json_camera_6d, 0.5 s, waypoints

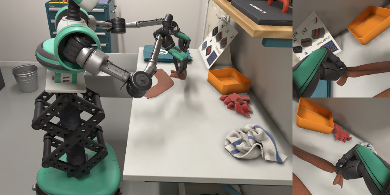R 176 -142 1353, -1 86 51, 95 16 -25, 0, tips 16 39 125, 22 52 126, 3 46 125, -12 47 122, -28 49 109. L 230 -281 1583, 0 85 52, -98 11 -18, 0, tips 15 -39 125, 22 -52 126, 3 -47 125, -12 -47 122, -28 -49 110. Base. Camera 1520, 2 -86 -51
{"right": {"position": [0.176, -0.142, 1.353], "rotation": [0.300, -0.485, 0.822, 0.954, 0.163, -0.253], "gripper": 0.000, "thumb": [0.016, 0.039, 0.125], "index": [0.022, 0.052, 0.126], "middle": [0.003, 0.046, 0.125], "ring": [-0.012, 0.047, 0.122], "little": [-0.028, 0.049, 0.109]}, "left": {"position": [0.230, -0.281, 1.583], "rotation": [0.211, 0.510, -0.834, -0.977, 0.112, -0.179], "gripper": 0.000, "thumb": [0.015, -0.039, 0.125], "index": [0.022, -0.052, 0.126], "middle": [0.003, -0.047, 0.125], "ring": [-0.012, -0.047, 0.122], "little": [-0.028, -0.049, 0.110]}, "base": [0.000, 0.000, 0.000]}

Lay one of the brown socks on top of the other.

{"right": {"position": [0.154, -0.156, 1.341], "rotation": [0.272, -0.484, 0.832, 0.962, 0.162, -0.220], "gripper": 0.000, "thumb": [0.022, 0.082, 0.098], "index": [0.018, 0.026, 0.112], "middle": [0.006, 0.035, 0.118], "ring": [-0.012, 0.047, 0.122], "little": [-0.027, 0.049, 0.109]}, "left": {"position": [0.209, -0.295, 1.571], "rotation": [0.190, 0.510, -0.839, -0.982, 0.085, -0.171], "gripper": 0.000, "thumb": [0.022, -0.086, 0.097], "index": [0.018, -0.025, 0.112], "middle": [0.006, -0.036, 0.118], "ring": [-0.012, -0.047, 0.122], "little": [-0.028, -0.049, 0.110]}, "base": [0.000, 0.000, 0.000]}
